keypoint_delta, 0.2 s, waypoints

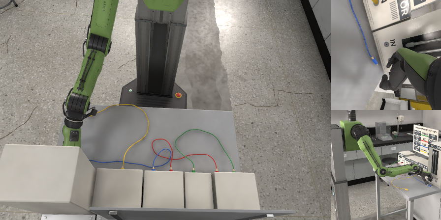R -310 957 286, -55 80 -25, 33 -7 -94, 15, tips 18 26 106, 17 68 108, 6 44 74, -10 40 66. Base. Camera 1008, 8 88 46, 100 -9 0

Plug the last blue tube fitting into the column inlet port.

R522512484493492487495495497t500499500i500500500m500500499r500500500 B500500500
